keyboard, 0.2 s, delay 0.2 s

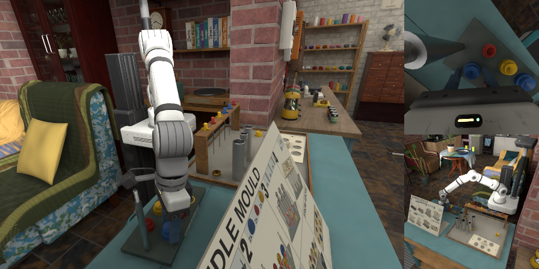R -93 382 347, -12 99 -6, -44 0 90, 51. Base. Camera 416, -2 39 92, 100 5 0

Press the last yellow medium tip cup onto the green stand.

> r20
